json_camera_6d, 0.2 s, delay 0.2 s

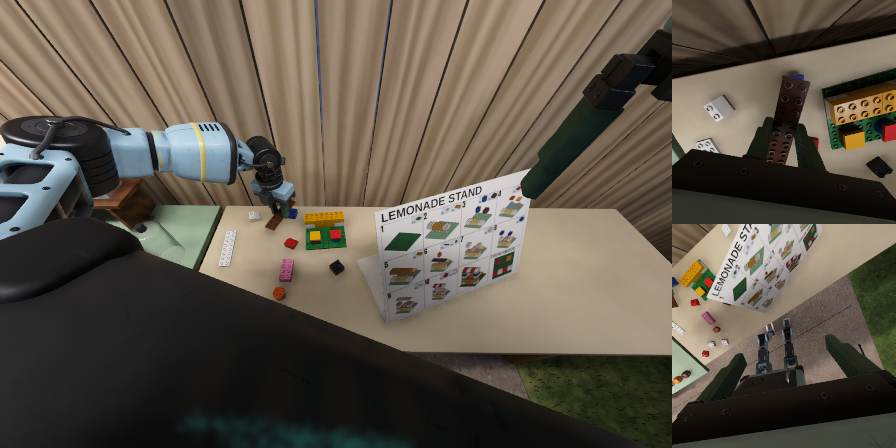R 223 -20 173, 0 62 79, 94 27 -21, 110. L -175 -37 702, 1 62 79, 91 32 -26, 31. Base. Head 20 52. Camera 1377, 0 -62 -79
{"right": {"position": [0.223, -0.020, 0.173], "rotation": [0.344, -0.739, 0.580, 0.939, 0.271, -0.213], "gripper": 0.110}, "left": {"position": [-0.175, -0.037, 0.702], "rotation": [0.408, -0.720, 0.562, 0.913, 0.318, -0.256], "gripper": 0.031}, "base": [0.000, 0.000, 0.000], "head": [0.351, 0.906]}

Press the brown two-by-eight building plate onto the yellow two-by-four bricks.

{"right": {"position": [0.224, -0.020, 0.174], "rotation": [0.344, -0.737, 0.581, 0.939, 0.271, -0.212], "gripper": 0.110}, "left": {"position": [-0.091, -0.045, 0.695], "rotation": [0.831, -0.440, 0.341, 0.557, 0.651, -0.516], "gripper": 0.000}, "base": [0.000, 0.000, 0.000], "head": [0.350, 0.906]}
